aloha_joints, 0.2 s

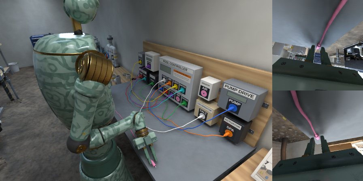R joints -25 0 -6 120 -8 -116 131, 205 -362 24, -1 -71 -71, 100 1 -2, 21. L joints -26 18 8 116 9 -109 128, 203 495 23, -2 71 -70, -100 0 2, 20. Torso joints 402. Base. Camera -37 -734 655, 38 79 -48, 89 -46 -6
[-0.461, 0.322, 0.135, 2.028, 0.165, -1.902, 2.228, 0.18, -0.436, 0.009, -0.098, 2.095, -0.146, -2.029, 2.286, 0.19, 0.402, 0.000, 0.000, 0.000]

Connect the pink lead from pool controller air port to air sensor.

[-0.457, 0.331, 0.119, 1.991, 0.153, -1.872, 2.242, 0.18, -0.432, 0.018, -0.102, 2.060, -0.150, -2.004, 2.301, 0.19, 0.402, 0.000, 0.000, 0.000]
